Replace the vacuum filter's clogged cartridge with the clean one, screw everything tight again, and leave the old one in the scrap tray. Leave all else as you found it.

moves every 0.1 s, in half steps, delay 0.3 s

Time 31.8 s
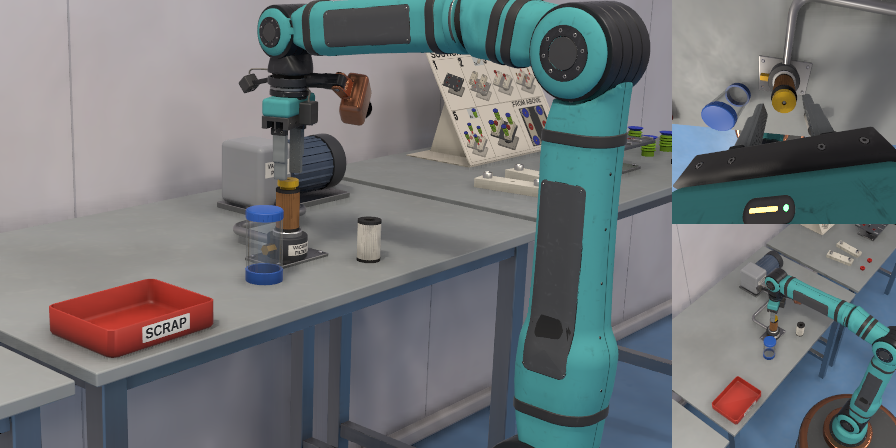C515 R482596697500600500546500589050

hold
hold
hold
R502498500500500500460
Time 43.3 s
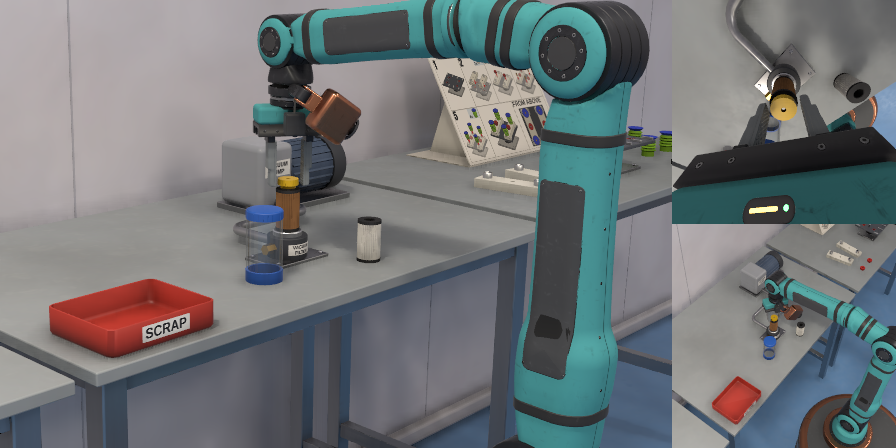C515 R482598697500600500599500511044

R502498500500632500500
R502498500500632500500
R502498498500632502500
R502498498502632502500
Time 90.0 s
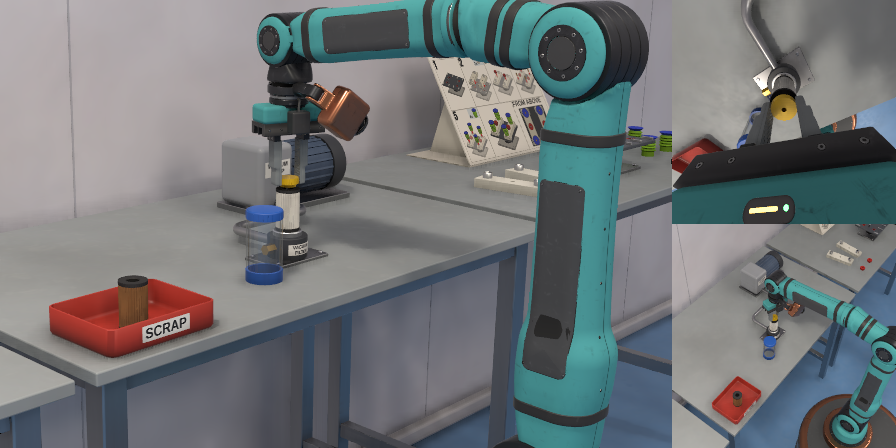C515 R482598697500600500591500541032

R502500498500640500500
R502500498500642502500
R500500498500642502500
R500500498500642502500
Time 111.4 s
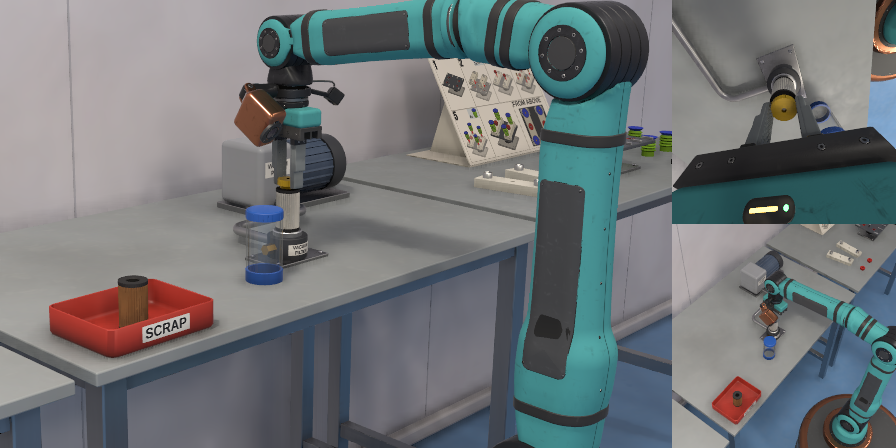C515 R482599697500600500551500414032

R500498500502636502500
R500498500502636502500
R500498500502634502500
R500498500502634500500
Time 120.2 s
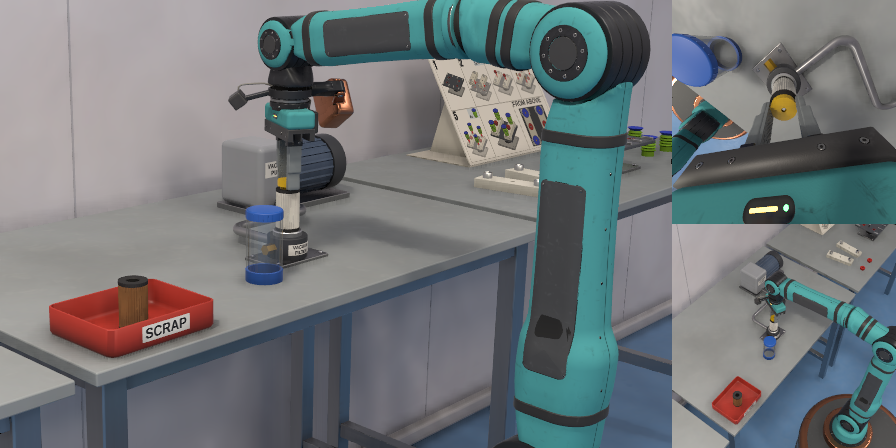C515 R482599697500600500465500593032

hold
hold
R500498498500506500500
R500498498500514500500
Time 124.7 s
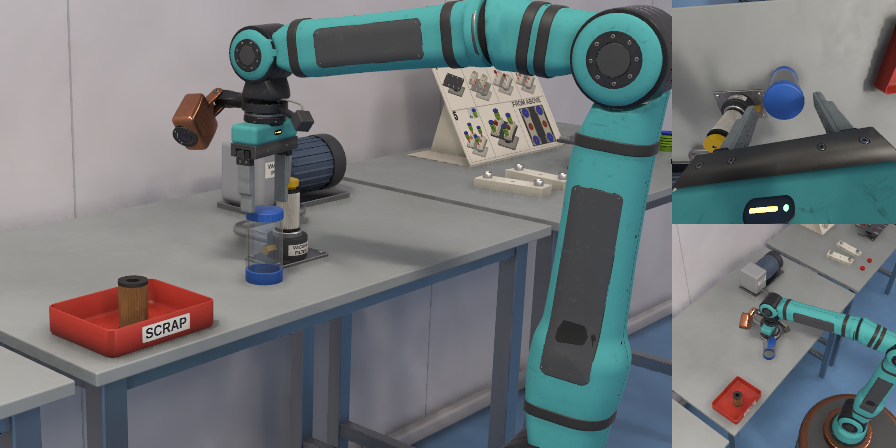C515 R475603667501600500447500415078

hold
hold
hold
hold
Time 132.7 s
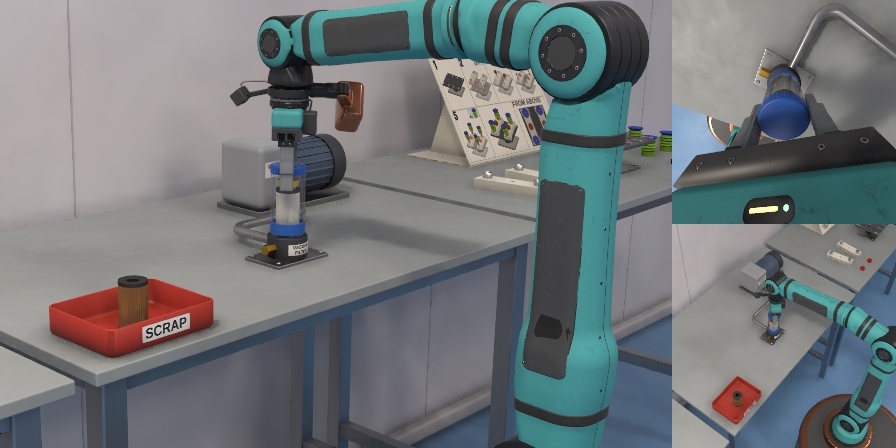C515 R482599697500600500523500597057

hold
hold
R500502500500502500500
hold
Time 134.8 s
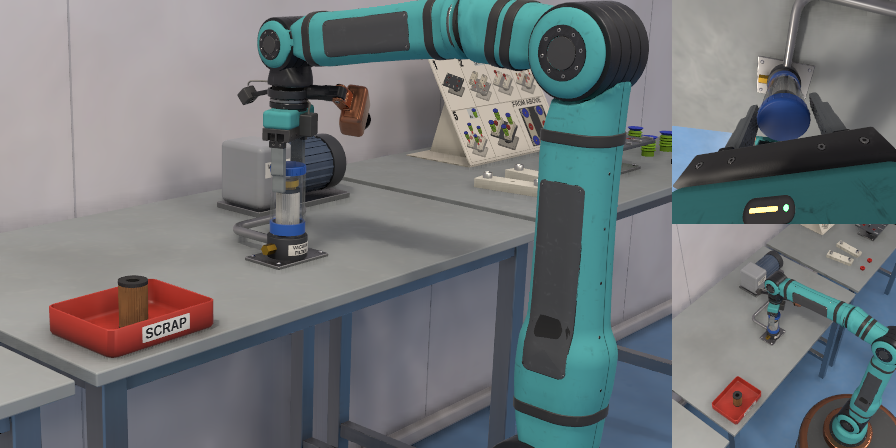C515 R482600697500600500517500598068

R502498500500358500500
R502498500500360500500
R502498500500360502500
R502496498500360502500
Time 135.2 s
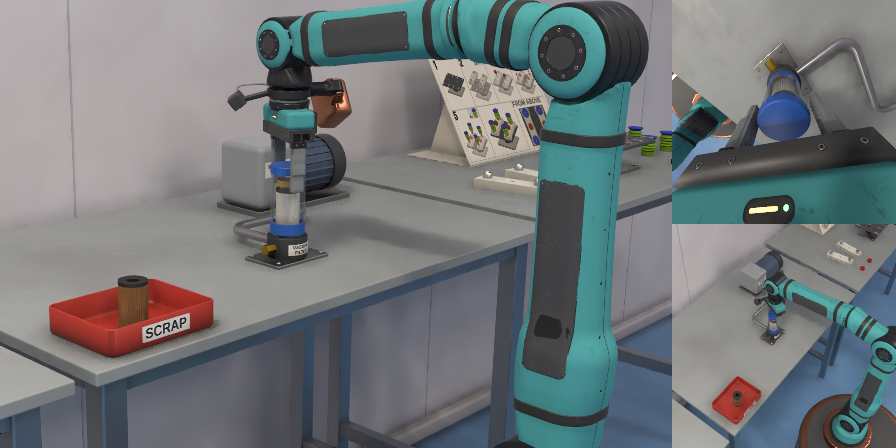C515 R482599697501600500440500580068

R502496498500358502500
R502496498500358500500
R502498500500358500500
R502498500500360500500
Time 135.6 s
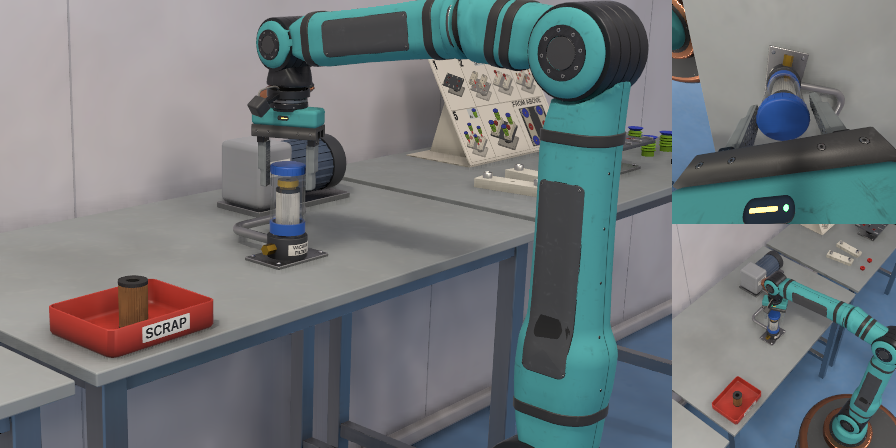C515 R482599697500600500401500511068

R502498500500360500500
R502498500498360500500
R502496498498358500500
R502498500498358500500
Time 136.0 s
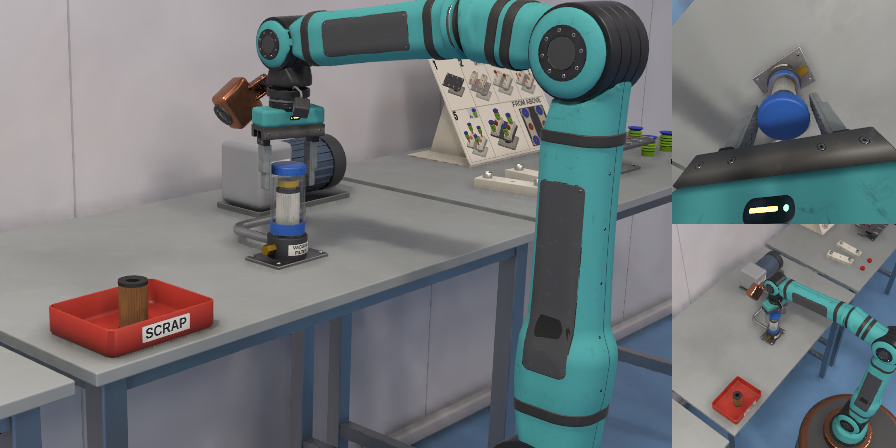C515 R482599697500600501425501434068

R502496498500360500500
R502498500500360500500
R502496498500364500500
R502498500498384500500
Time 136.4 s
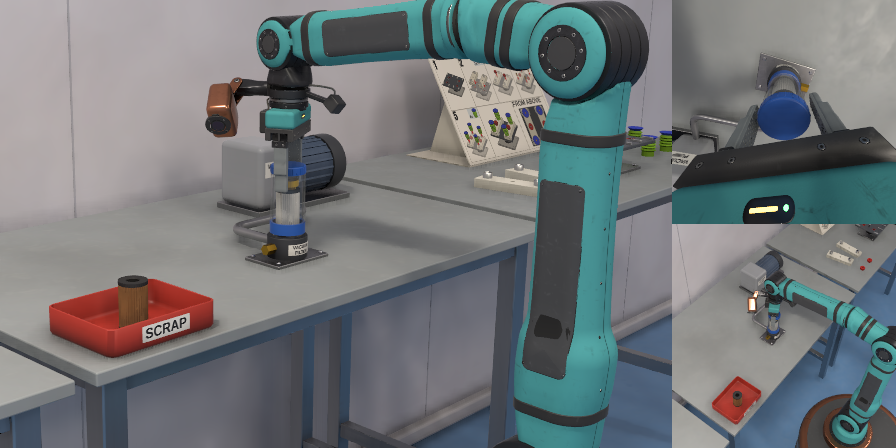C515 R482599697500600500497500400068

R500498500498412500500
R500498500500448500500
R500498498500480500482
R502498498500522500500
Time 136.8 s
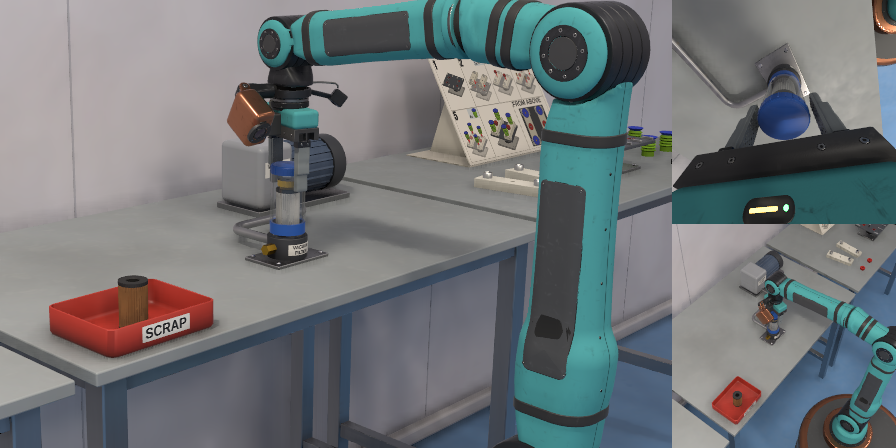C515 R482599697500600500566500425068

R502498498500560500500
R502498500500596500500
R502498500500620500492
R502498500500634500500
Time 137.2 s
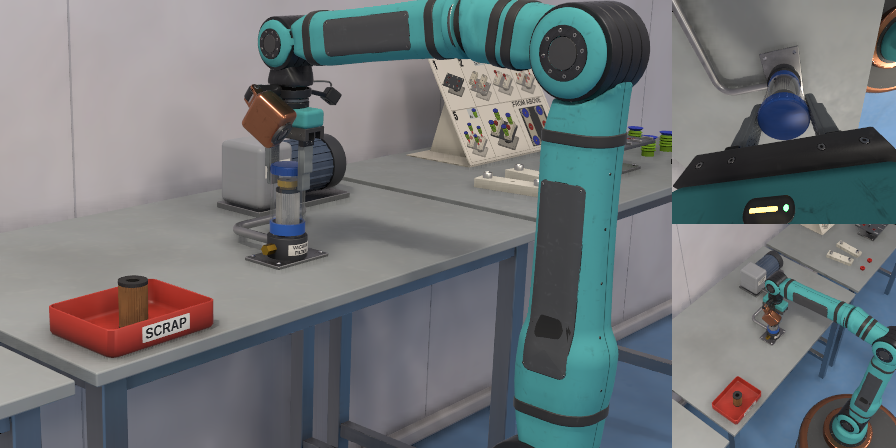C515 R482599697500600500572500431057

R500498500500640500500
R500498500500642500500
R500498500500642500500
R500498500500640500500
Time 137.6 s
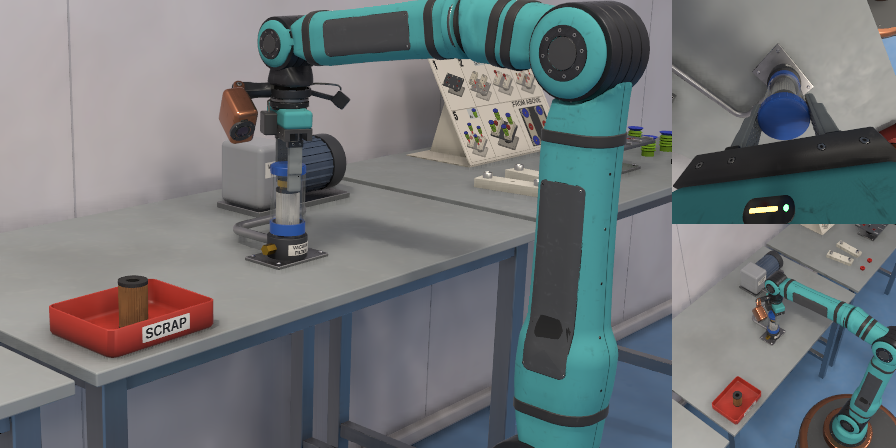C515 R482599697500600500512500401057

R500498500500640500500
R500498500500640500500
R500498500500642500500
R500498500500642500500
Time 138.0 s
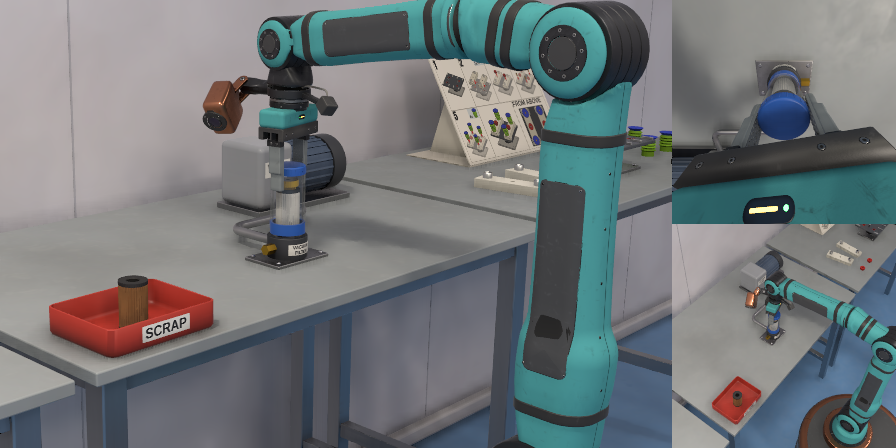C515 R482599697500600500435500424057

R500498500500642500500
R500498500500642500500
R502498500500640500500
R502498500500640500500
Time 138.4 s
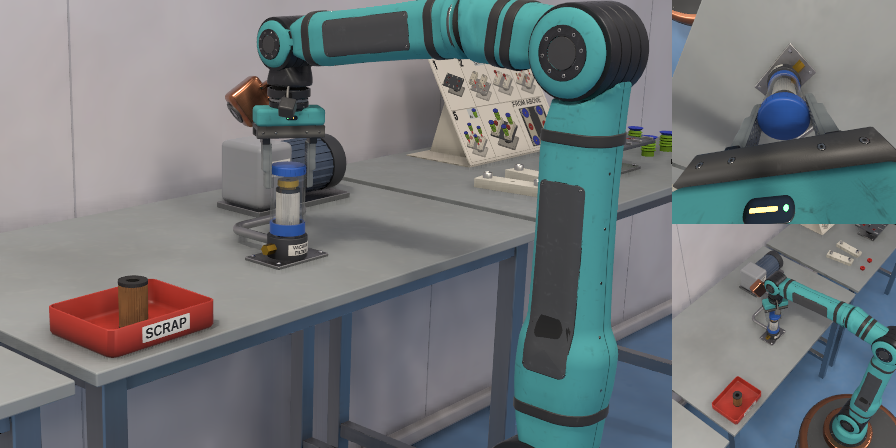C515 R482599697500600500400500496057

R502498500500640500500
R502498500500642500500
R500498500500642500500
R502498500500642500500
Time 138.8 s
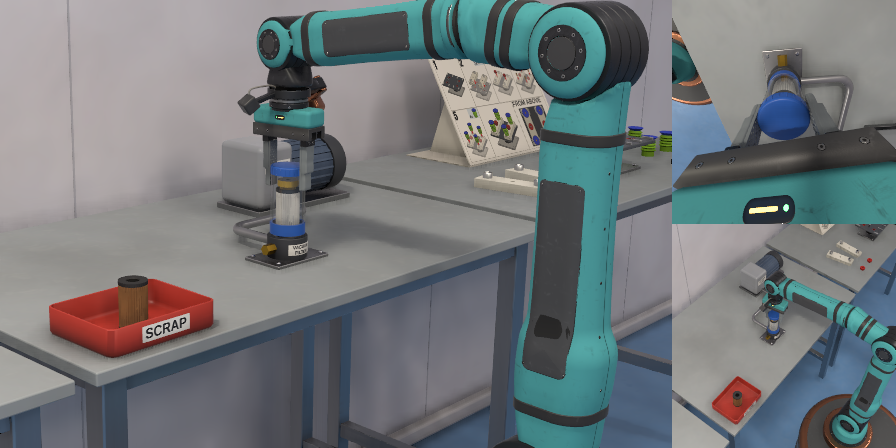C515 R482599697500600500429500571057

R502498500502636500500
R502496500502616500500
R502496500500588500500
R502496500500554500500
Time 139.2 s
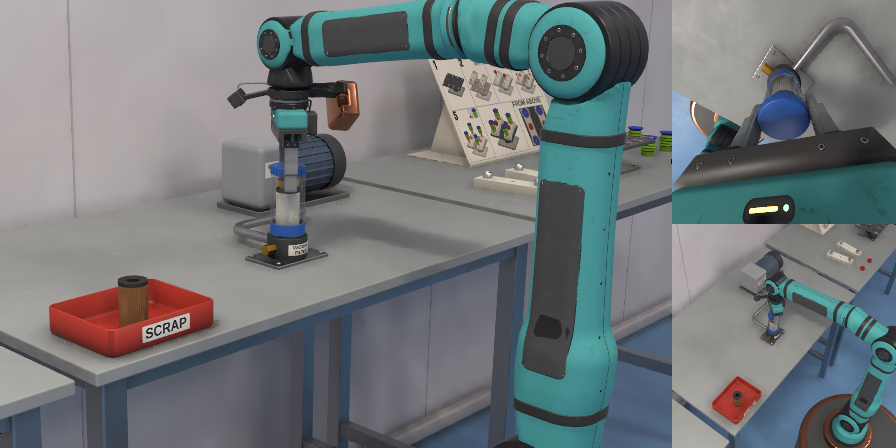C515 R482599697500600500504500600057

hold
hold
hold
hold
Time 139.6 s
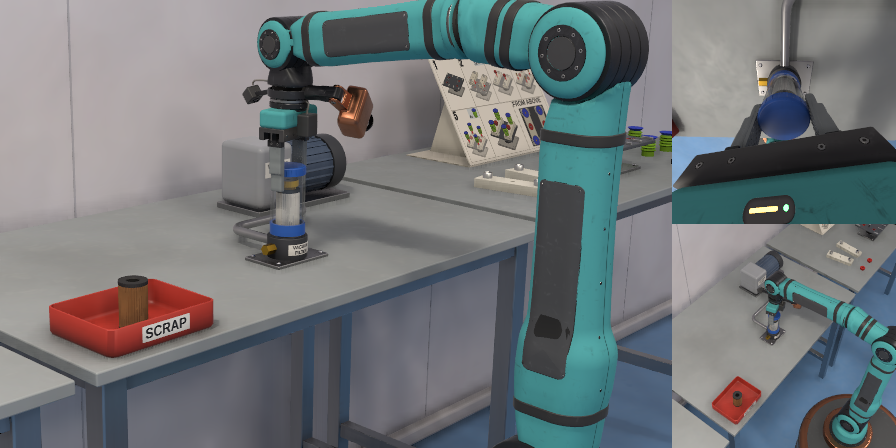C515 R482599697500600500551500586057

R502496500502470500511
R502496500502438500500
R502498500500402500500
R500498498500378500500
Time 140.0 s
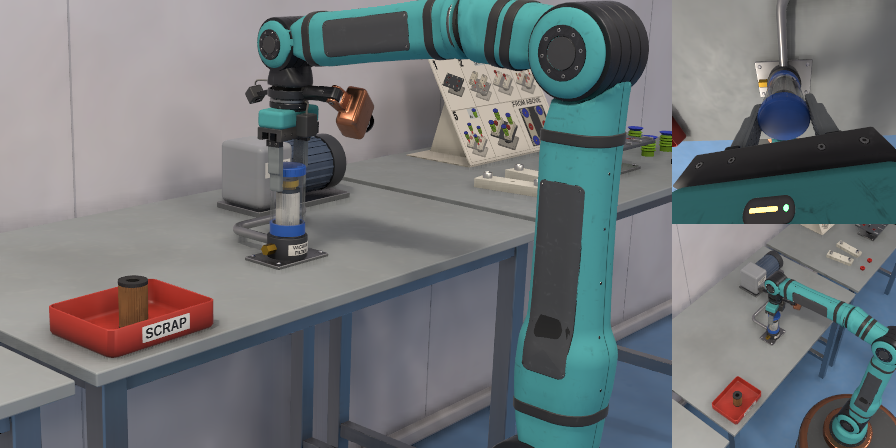C515 R482599697500600500552500586057

R500498498500366500500
R502498498500360500500
R502498498500360500500
R502498500500358500500
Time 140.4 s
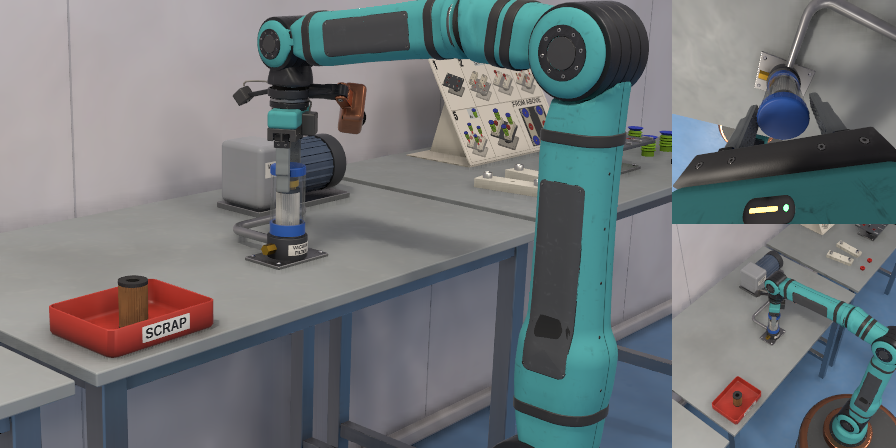C515 R482599698500600500498500600068

R502498500500358502500
R502498500500358502500
R502498498500360502500
R502498498500360502500
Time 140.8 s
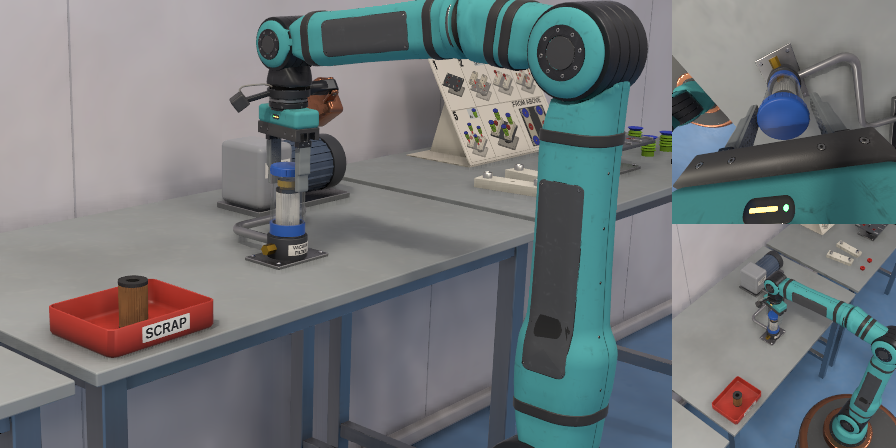C515 R482599697501600499425501566068

R502498498500360502500
R502498500500360502500
R502498500500360500500
R502498500500358500500
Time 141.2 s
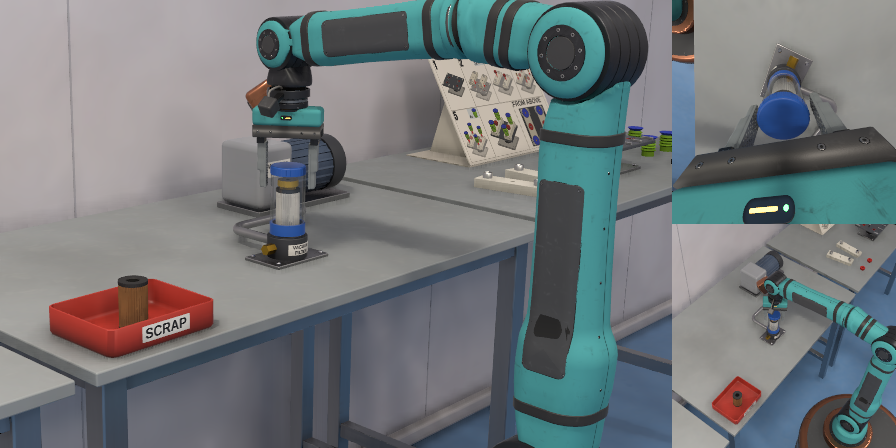C515 R482599697500600500400500490068

R502498498500358500500
R502498498500358500500
R502496498500360500500
R502498500498360500500
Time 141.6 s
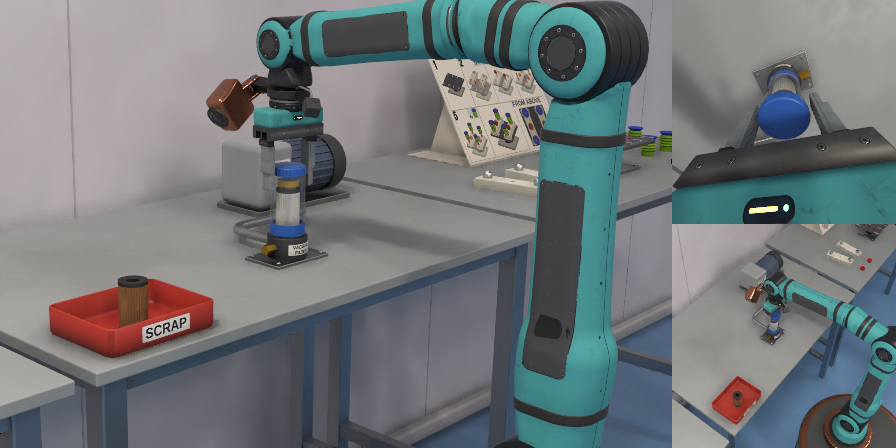C515 R482599697500600500440500420068

R502498500498360500500
R502498500498364500500
R500498500500384500500
R502498498500412500500
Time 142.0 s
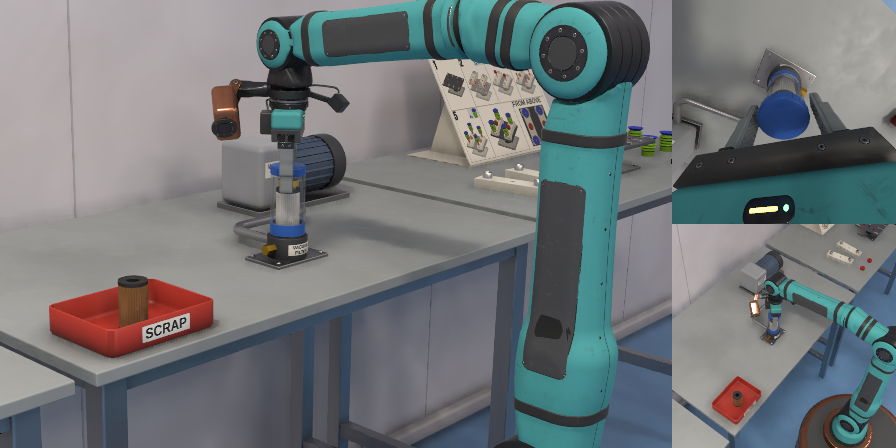C515 R482599697500600500518500402068

R502498498500446500500
R502498498500480500482
R502498500500522500500
R500498500500560500500
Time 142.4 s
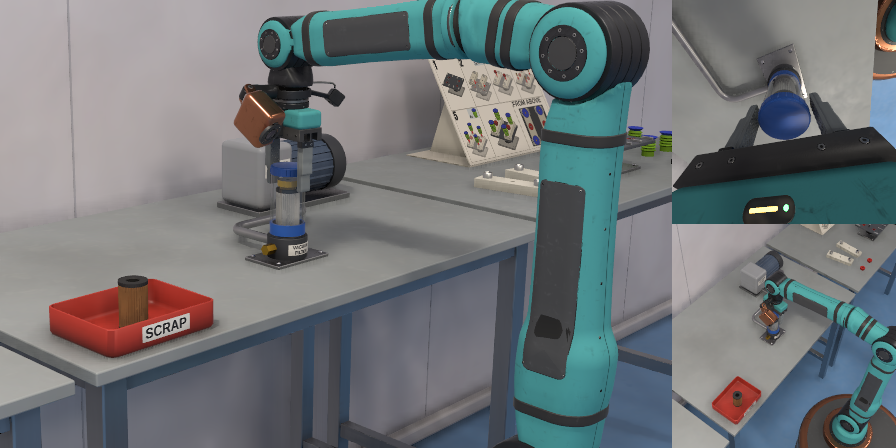C515 R482599697500600500573500432068

R502498500500596500500
R502498500500620500500
R502498500500636500492
R502498500500640500500
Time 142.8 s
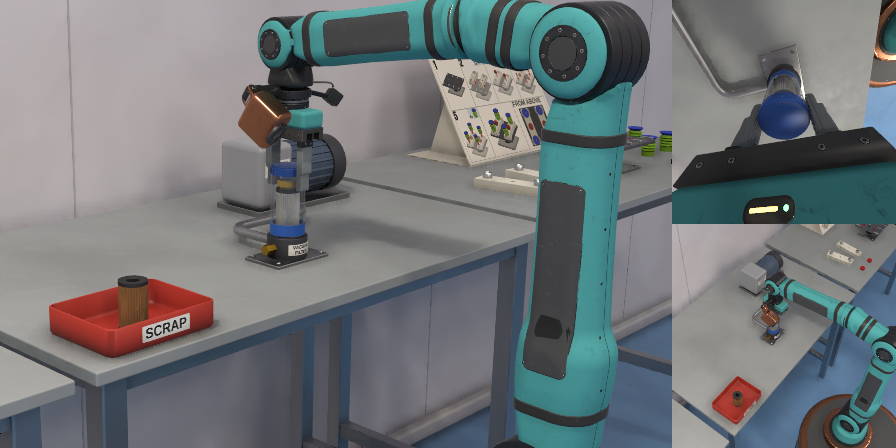C515 R482599697500600500563500422057

R502498500500642500500
R502498500500640500500
R502498500500642500500
R502498500500640500500
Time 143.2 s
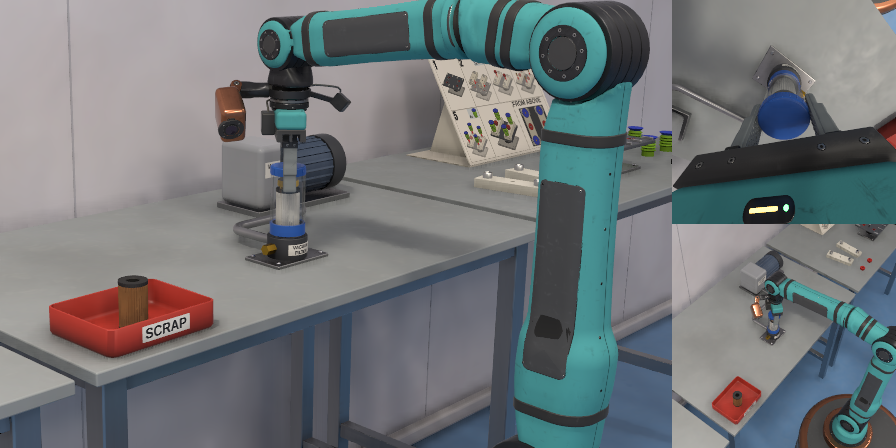C515 R482599697500600500491500400057

R502498500500642500500
R500498500500640500500
R500498500500642500500
R500498500500642502500
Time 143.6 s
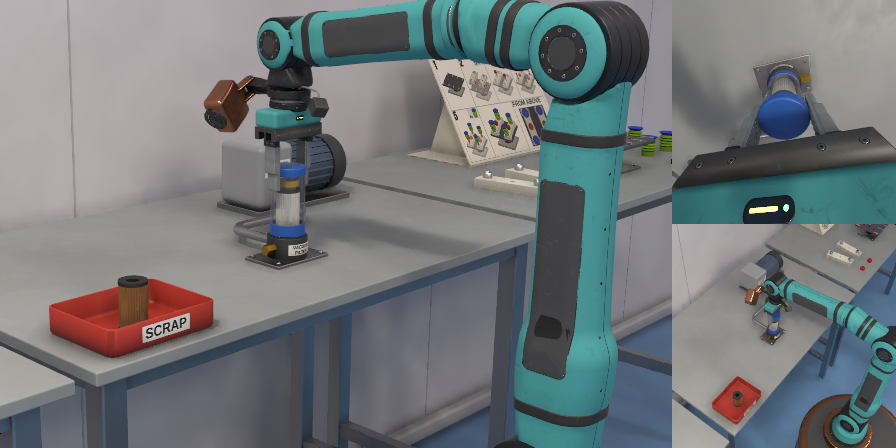C515 R482599697500600500421500439057

R500498500500642502500
R500498500500640502500
R500498500500640502500
R500498500500640502500
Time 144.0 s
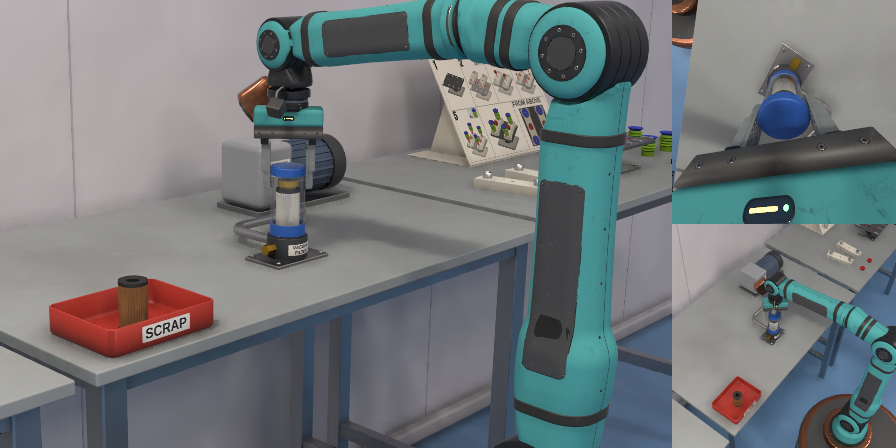C515 R482599697500600500401500517057

R500498500500642500500
R500498500502642500500
R502498500502642500500
R502498500502636500500
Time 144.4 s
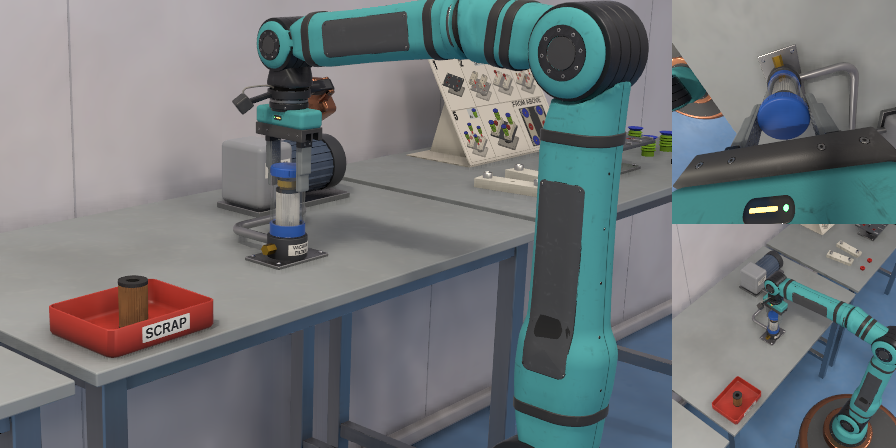C515 R482600697500600500445500584057

R502498500502616500500
R502498500502588500500
R502498500502554500500
hold
